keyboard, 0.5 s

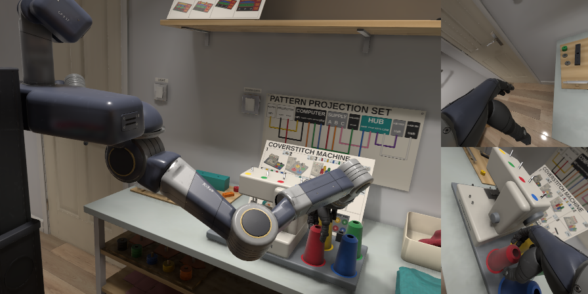R 309 456 860, 0 100 0, -8 0 100, 55, tips 15 12 124, 24 81 126, 6 81 125, -10 40 65, -21 39 60. L -489 328 1255, 0 100 0, 18 0 -98, 96, tips 15 12 123, 21 -106 124, 4 -106 125, -13 -107 122, -28 -104 102. Base. Camera 579, 2 25 97, 100 -6 0

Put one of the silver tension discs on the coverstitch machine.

R> a4 r72 s4 e2
